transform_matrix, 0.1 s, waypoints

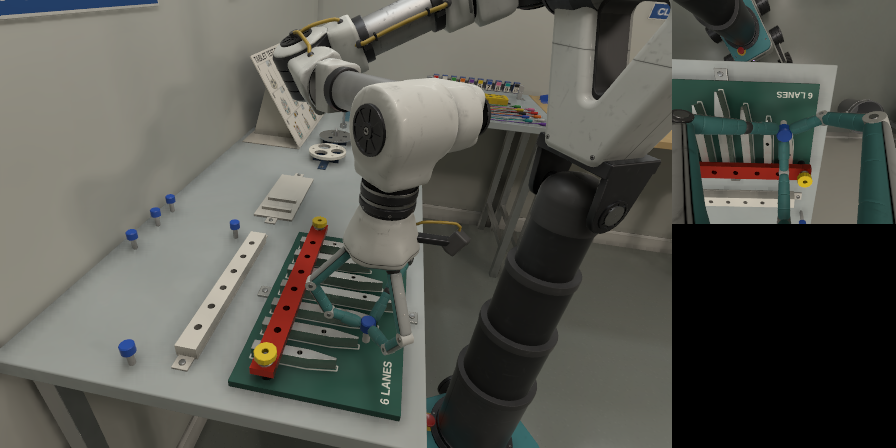R 365 66 69, 0 0 -100, 83 55 0, 15, tips 0 -13 166, 12 7 166, -13 7 166. Base. Camera 539 383 473, -30 -79 -54, -95 31 7
matrix: -0.553 0.833 -0.001 0.365 0.833 0.553 0.002 0.066 0.002 0.001 -1.000 0.069; gripper: 0.015; thumb: 0.000 -0.013 0.166; index: 0.012 0.007 0.166; middle: -0.013 0.007 0.166
base: 0.000 0.000 0.000

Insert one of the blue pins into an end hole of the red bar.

matrix: -0.661 0.751 0.002 0.464 0.751 0.661 -0.003 0.004 -0.003 -0.001 -1.000 0.063; gripper: 0.001; thumb: 0.000 -0.009 0.164; index: 0.007 0.004 0.163; middle: -0.007 0.004 0.163
base: 0.000 -0.001 0.000
